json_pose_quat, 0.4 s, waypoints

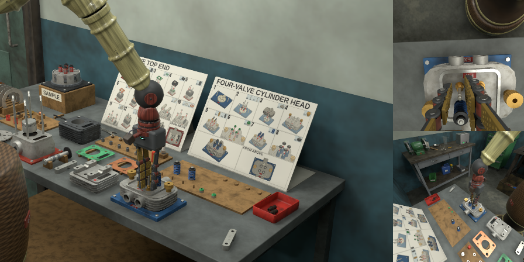R 548 89 87, 0 0 -100, -75 66 0, 22. Base. Camera 596 -1530 929, 5 92 -38, 100 -4 3
{"arm": {"position": [0.548, 0.089, 0.087], "rotation": [0.001, -0.414, 0.910, 0.001], "gripper": 0.022}, "base": [0.000, 0.000, 0.000]}

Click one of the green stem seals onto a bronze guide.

{"arm": {"position": [0.547, 0.089, 0.129]}}
